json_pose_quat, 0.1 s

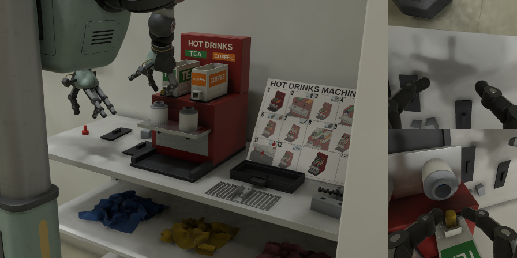R 482 70 248, 31 28 -91, -10 96 27, 24, tips 0 -22 145, 23 102 129, 0 20 146, -23 102 129. L 385 317 150, 0 -1 -100, -8 100 -1, 61, tips 0 41 145, 23 -102 129, 0 -38 146, -23 -103 129. Base. Camera -630 -861 576, 77 56 -30, 59 -81 2
{"right": {"position": [0.482, 0.070, 0.248], "rotation": [0.165, -0.026, 0.976, 0.140], "gripper": 0.024, "thumb": [0.000, -0.022, 0.145], "index": [0.023, 0.102, 0.129], "middle": [0.000, 0.020, 0.146], "ring": [-0.023, 0.102, 0.129]}, "left": {"position": [0.385, 0.317, 0.150], "rotation": [0.003, 0.040, -0.999, 0.005], "gripper": 0.061, "thumb": [0.000, 0.041, 0.145], "index": [0.023, -0.102, 0.129], "middle": [0.000, -0.038, 0.146], "ring": [-0.023, -0.103, 0.129]}, "base": [0.000, 0.000, 0.000]}

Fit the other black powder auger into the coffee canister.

{"right": {"position": [0.452, 0.051, 0.254], "rotation": [0.153, -0.068, 0.978, 0.120], "gripper": 0.026, "thumb": [0.000, -0.023, 0.145], "index": [0.023, 0.102, 0.130], "middle": [0.000, 0.021, 0.146], "ring": [-0.023, 0.102, 0.130]}, "left": {"position": [0.384, 0.317, 0.151], "rotation": [0.002, 0.040, -0.999, 0.004], "thumb": [0.000, 0.040, 0.145]}}
